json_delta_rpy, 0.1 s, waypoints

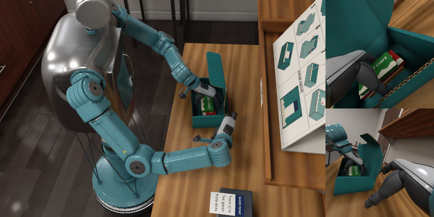R 526 -198 973, -13 59 -80, 60 69 41, 96, tips 15 -9 124, 20 102 125, 4 104 126. L 485 -4 876, 1 -1 -100, -100 -1 -1, 86, tips 15 3 125, 21 -95 126, 4 -101 125. Base. Camera 420 -953 1977, -10 65 -76, 99 4 -10

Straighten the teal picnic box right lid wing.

{"right": {"position": {"x": -16.5, "y": 5.2, "z": -7.9}, "rotation": {"roll": 1.5, "pitch": -2.3, "yaw": -1.7}, "thumb": {"thumb_x": 0.0, "thumb_y": 0.4, "thumb_z": 0.2}, "index": {"index_x": 1.0, "index_y": 0.8, "index_z": 0.0}, "middle": {"middle_x": 0.5, "middle_y": 0.3, "middle_z": 0.1}}, "left": {"position": {"x": -1.6, "y": 1.5, "z": -10.4}, "rotation": {"roll": 0.2, "pitch": 0.8, "yaw": -0.1}, "grip": 0.75, "thumb": {"thumb_x": 1.0, "thumb_y": -9.5, "thumb_z": 1.1}, "index": {"index_x": 0.0, "index_y": 3.3, "index_z": 0.1}, "middle": {"middle_x": 0.0, "middle_y": 4.5, "middle_z": 1.0}}, "base": {"forward": -0.1, "left": -0.2, "turn_left": 0.0}}
